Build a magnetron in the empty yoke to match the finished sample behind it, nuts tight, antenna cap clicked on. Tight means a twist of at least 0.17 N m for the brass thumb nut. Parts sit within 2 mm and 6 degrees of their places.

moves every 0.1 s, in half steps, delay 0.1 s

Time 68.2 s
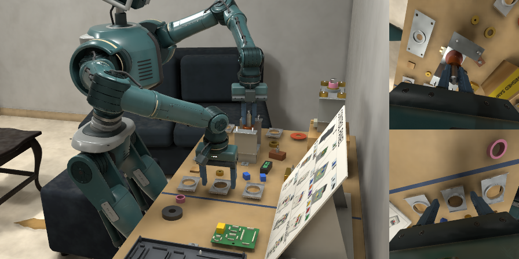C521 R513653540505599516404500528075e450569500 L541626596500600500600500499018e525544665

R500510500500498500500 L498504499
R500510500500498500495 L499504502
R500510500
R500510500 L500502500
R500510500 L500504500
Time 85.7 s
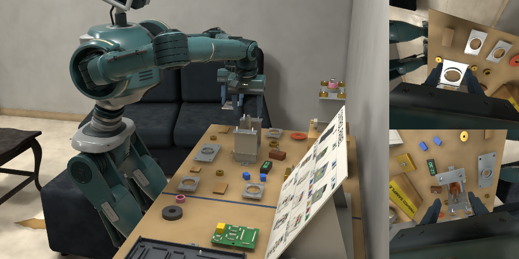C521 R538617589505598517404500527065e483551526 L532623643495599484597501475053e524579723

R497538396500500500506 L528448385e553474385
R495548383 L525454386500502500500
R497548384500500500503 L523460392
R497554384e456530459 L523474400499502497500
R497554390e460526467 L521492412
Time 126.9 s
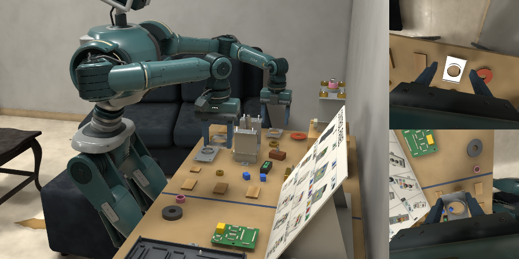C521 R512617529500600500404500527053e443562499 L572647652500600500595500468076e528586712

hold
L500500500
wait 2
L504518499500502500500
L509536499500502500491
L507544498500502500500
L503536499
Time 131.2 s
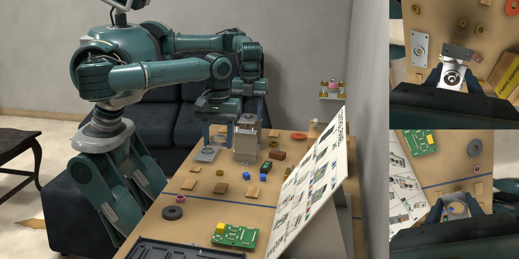C521 R512617529500600500404500527053e443562499 L542624601500600500596500473053e534575676

hold
hold
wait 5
L500502500
L500504500
L500508500
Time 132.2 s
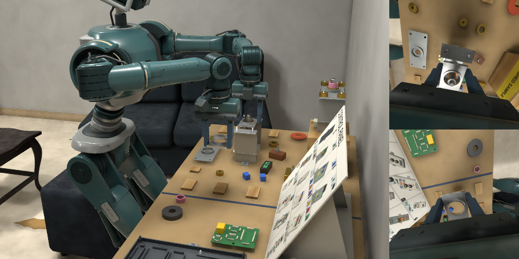C521 R512617529500600500404500527053e443562499 L542626601500600500596500473053e534576676

L500512500
L500512500
L500512500
L500512500
L500514500
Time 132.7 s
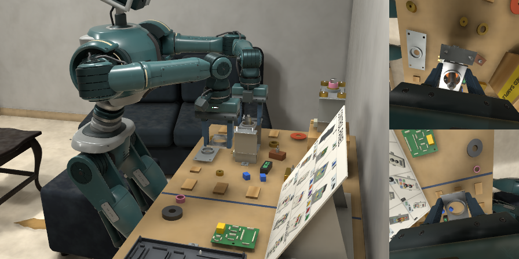C521 R512617529500600500404500527053e443561499 L542628601500600500596499473053e534577676

L501510498
L500510500
L500512500
L500512500
L500512500
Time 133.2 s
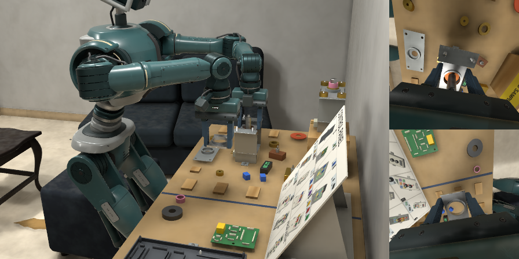C521 R512617529500600500404500527053e443562499 L542632601500600500596499473053e534578676

L500512500
L500512500
L500510500
L500510500
L500512500
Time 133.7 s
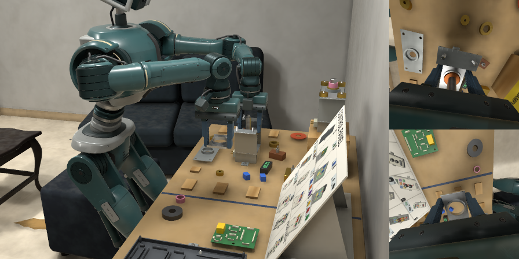C521 R512617529500600500404500527053e443562499 L542635601500600500596500473053e534580676

L500512500
L500508500
L500500500
hold
hold
hold
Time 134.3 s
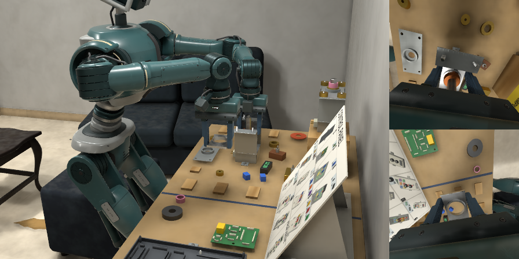C521 R512617529500600500404500527053e443562499 L542636601500600500596500473053e534581676

hold
hold
L500500500500500500512
hold
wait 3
R505500510 L500484500
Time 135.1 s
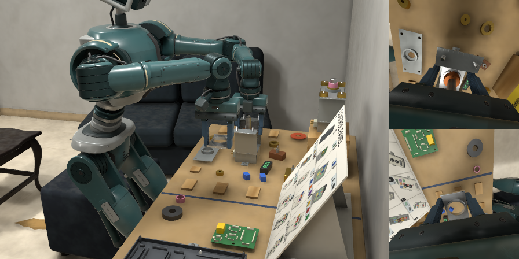C521 R512617529500600500404500527053e443562499 L542636601500600500596500473065e534581676

R509498524 L500460500
R515498538 L501432498
R518498550 L500412500
R523498560 L504420501
R527496569 L507442504502502501503
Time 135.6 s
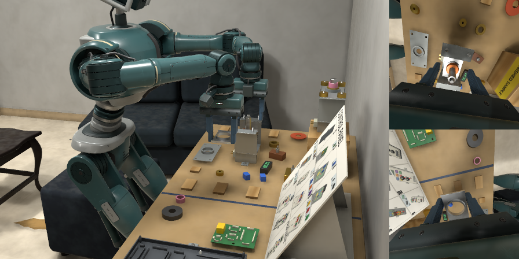C521 R516617539500600500404500527053e452559502 L542619601501600500596499473065e534572676

R531496575 L524472518501508503500
R532496577e561480534 L546496533499518502504
R534496580e561480538 L571518554500526500500
R533496582e562484543 L588532565500534500503
R533496582e561488546 L597538572500536500500
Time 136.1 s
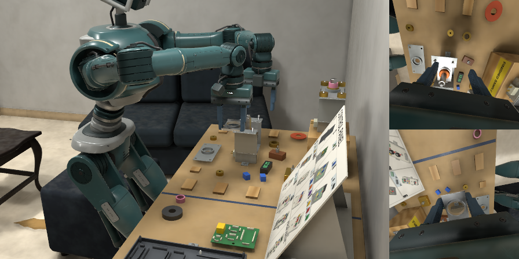C521 R525616560500600500404500527053e468555511 L557619611500600500590500456075e534572683

R533496582e560490550 L597542572500538500504
R532496579e557492551 L594544569500536500500
R530498579e554492555 L590546568500534500500
R530500572 L580548561500532500500
R527502567 L573554554500530500504
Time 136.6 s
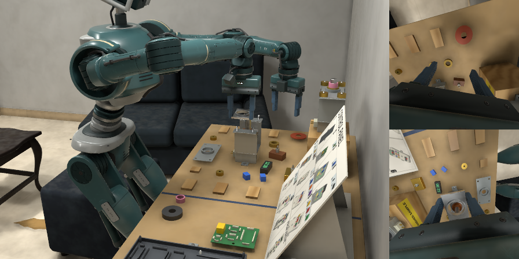C521 R533615579500600500404500527053e481553523 L579629628499600500573500432079e534576688

R524508558 L560560542501524498500
R520514550 L546564533501518498500
R513520531 L529560520500512500500
R505528512 L514550509500506500500
R499534502 L504530501
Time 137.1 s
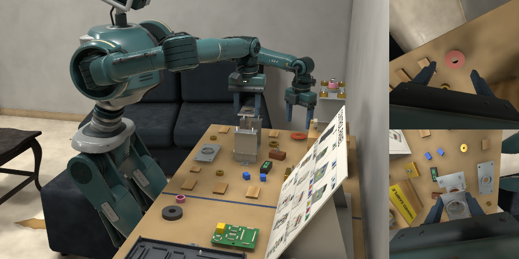C521 R538619591500600500404500527053e490555534 L592646638499600500560500420083e534584685

R500534500
R500528500
R500526500 L500500500
R500518500
hold
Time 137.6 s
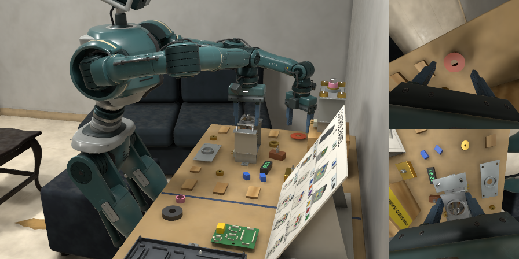C521 R538627591500600500404500527053e491559534 L592647638500600500560500420083e534585685

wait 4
R500500500
hold
hold
L500502500
R500502500 L500506500
R501504498 L502510501
R501508498 L501512503
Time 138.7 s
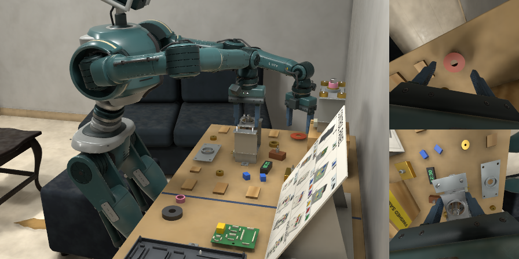C521 R538627591500600500404500527053e491559534 L592648638500600500560500420083e534585685

R501510498 L501512503
R500510500 L501512503
R500508500 L502512501
R499508502 L502512501
R499508502 L502510501500500500495
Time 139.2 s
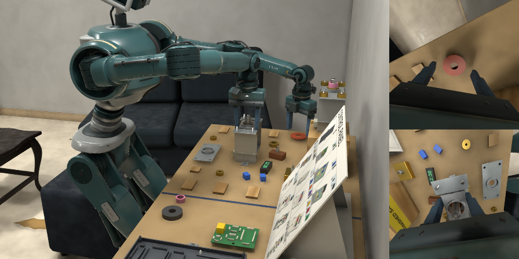C521 R538630591500600500404500527053e492560534 L592652638500600500560500420083e533587684

R500510500 L502510501
R500510500 L500512500500500500497
R500508500 L500512500
R500508500 L500512500500502500497
R500510500 L500512500
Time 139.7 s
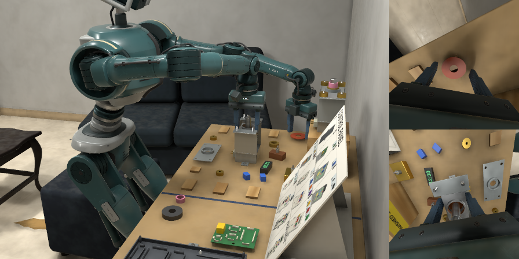C521 R538632591500600500404500527053e492561534 L593654638500600500560500420072e533588683

R500510500 L500510500500500500460
R500510500 L500504500500498500460
R500508500 L500500500501500498460
R500508500 L500500500501500498490
R500510500 L502500501500500500490
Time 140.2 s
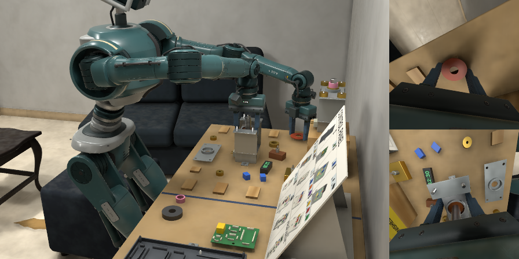C521 R538635591500600500404500527053e492563534 L593656638500600500560500420056e533589683

R500510500 L500500500500500500490
R500508500
R500500500 L502500501
hold
hold
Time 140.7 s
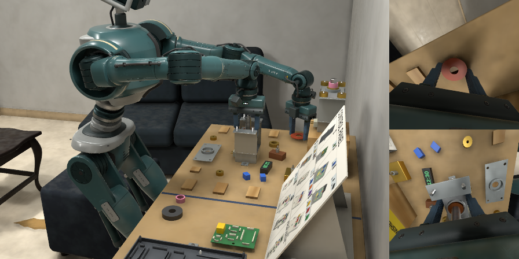C521 R538635591500600500404500527053e492563534 L593656638500600500560500420056e533589683

hold
hold
hold
R500500500500500500512
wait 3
R500496500 L500496500
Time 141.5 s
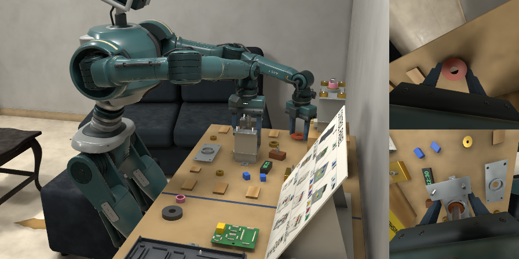C521 R538635591500600500404500527065e492563534 L593656638500600500560500420056e533589682

R500476500 L500478500
R500452500 L498454499
R500428500 L488426492500496500500
R498418499 L477406480500492500500
R496432492 L457402463500484500500
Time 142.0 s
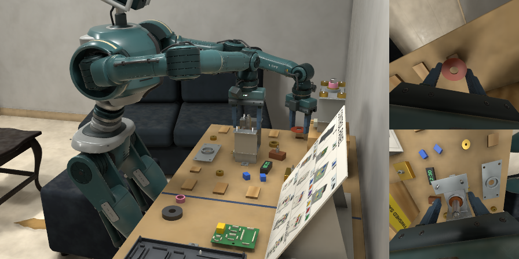C521 R538626591500600500404500527065e491559534 L592647638501600500561500421056e534585685

R487458481502502501503 L436412449499476502500
R470486457502508501500 L423428438501472503500
R453506431500514500500 L415440431502470501500
R438522409499516502500 L410450426500468500500
R431528399499518502503e418512415 L410456426500466500500
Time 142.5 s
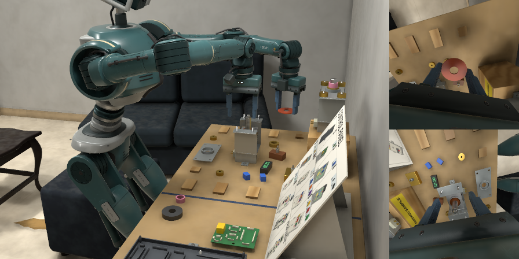C521 R532617582501600500405500532068e484555525 L575625624500600501576500435056e534575687

R429534394500520500500e407514421 L411460428500468500500
R429534394500520500500e399520427 L415464429500470500500
R428536396499518502500e396526436 L420470435500470500500
R428536396497518501504 L427480439499472502500
R428536396497520501500 L436496449497476501500
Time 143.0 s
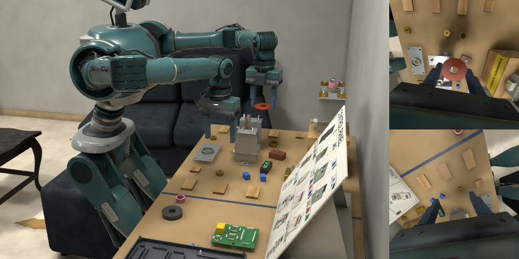C521 R511627552500600501413500549075e452562501 L550614603500600501593500462056e534570675

R428534396499520502500 L450510459498482499500
R428536396499518502500 L470526476500490500500
R431536401500518500504 L490530491
R435538406500518500500 L498522499
R441540414499516502500
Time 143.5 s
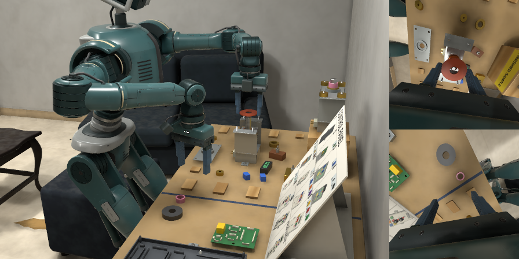C521 R494635528500600501422500562079e426571496 L541618596500600501596500473056e533572670

R447544423497514501500
R457546436498510499500
R473546460500506500500
R487540481499504502500
R496522492
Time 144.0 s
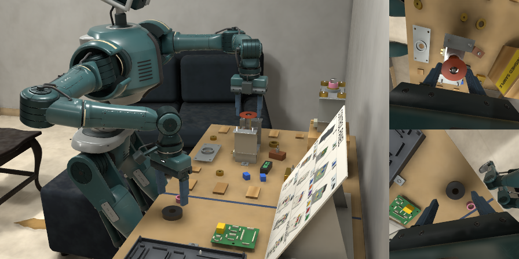C521 R481648509500600501430499571079e409576498 L541619596500600500596500472056e533572670

R499506497
R500500500
hold
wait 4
R500502500
R501506503 L500502500
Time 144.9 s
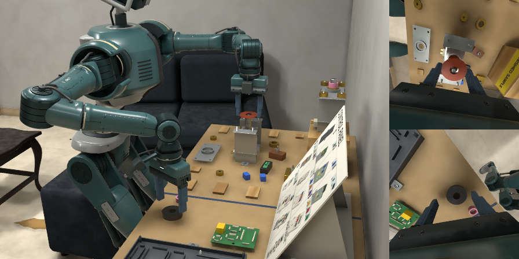C521 R481650509500600500430500571079e409576498 L541619596500600500596500472056e533572670

R501510504 L501504498
R499510504 L500508500
R499510504 L498512499
R499510504 L500512500
R501510504 L500512500
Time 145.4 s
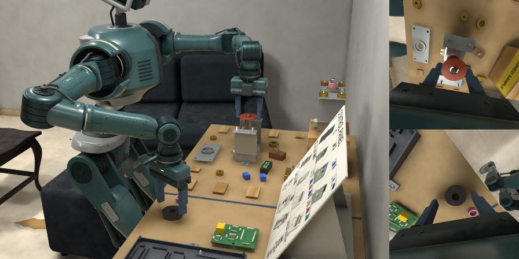C521 R480652510499600500430500571079e410576498 L541621596500600500596500472056e533573670

R501508504501500498500 L500512500
R501508504 L500510500
R499510502 L500510500
R499510502500500500496 L500512500
R500510500 L500512500
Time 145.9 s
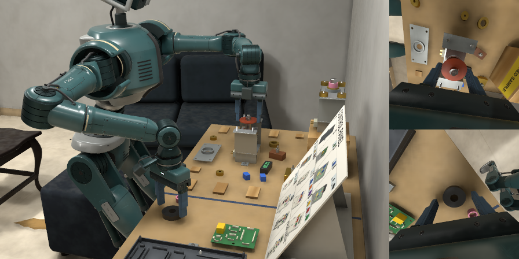C521 R480655511500600500430500571076e410576498 L541624596500600500596500472056e533575670

R500510500498500499496 L500510500
R500510500 L500510500
R501510503 L500512500
R501512503 L500512500
R500510500500500500460 L500512500
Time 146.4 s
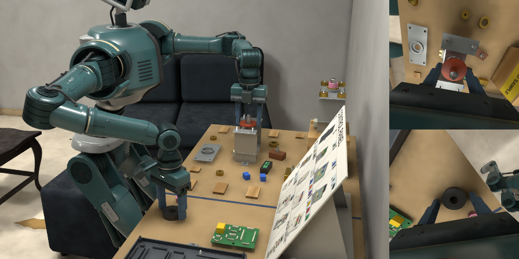C521 R481658511501600500430501571072e412576497 L541627596500600500596500472056e533576671

R498504499500500500460 L500510500
R500500500500500500460 L500510500
R500498500500500500460 L500510500
R500498500500500500490 L500512500
R500500500500500500490 L500512500
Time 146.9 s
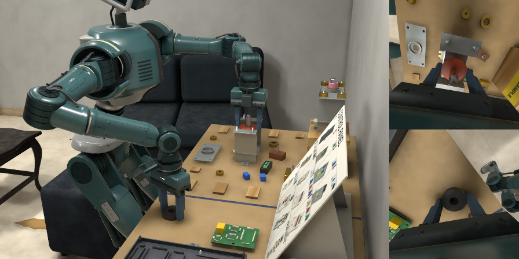C521 R480658511500600500430501571056e412576497 L541630596500600501596500472056e533578671

R500500500500500500490 L500512500
L500510500
L500508500
L500500500
hold
hold
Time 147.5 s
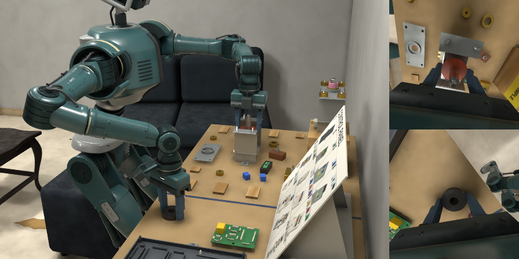C521 R480658511500600500430501571056e412576497 L541632596500600500596500472056e533579671

hold
hold
hold
L500500500500500500513
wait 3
R500492500 L500492500
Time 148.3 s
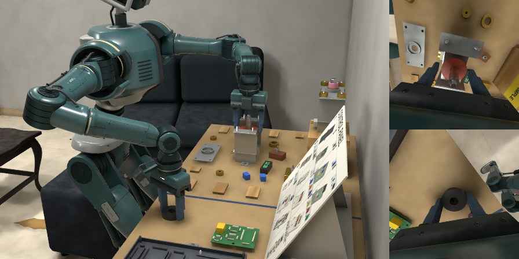C521 R480658511500600500430501571056e412576497 L541632596500600500596500472069e533579671

R499472502 L500472500
R507450511500498500500 L500450500
R521428532500494500500 L500430500
R541418557500490500500 L502426507
R555424580500486500500 L504442520
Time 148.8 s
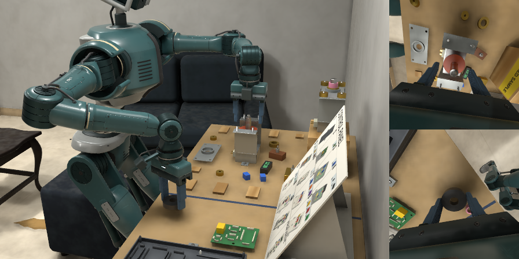C521 R483646515501600500428501569056e414575497 L541620596500600500596500472069e533572671

R563436593500484500500 L507466544500500500495
R568448599500484500500e609468499 L513482578
R569456601502482501500e618462510 L519490607500498500493
R570458604502482501500 L520496624
R570460604500482500500 L518500629500500500496
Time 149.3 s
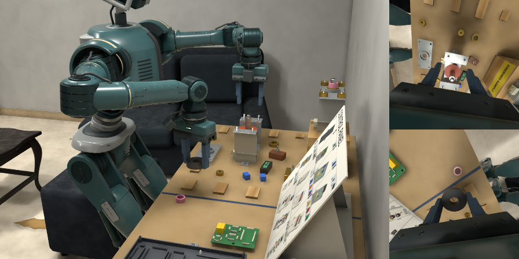C521 R501631540500600500418500558056e443567498 L544613615500600500596500473060e534570692

R570460604500482500500 L518498629
R568460603502482501500 L519500627501500503496
R569460601503482499500e600466561 L519502621
R568460599501482498500 L515502605
R568462599501484498500 L511502577
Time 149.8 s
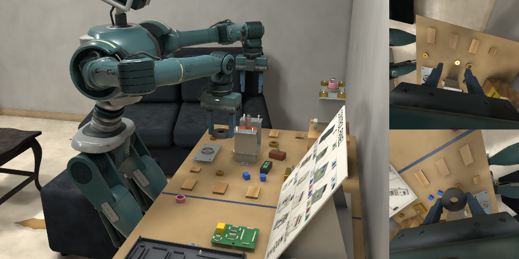C521 R519621567500600500410500543056e473558513 L549613648500600500596500473052e525572721

R564466596501484498500 L507502546
R560474588501484498500 L504500520
R555484578500486500500 L500500506500500500497
R548498567500488500500 L500500500
R536514551501490498500
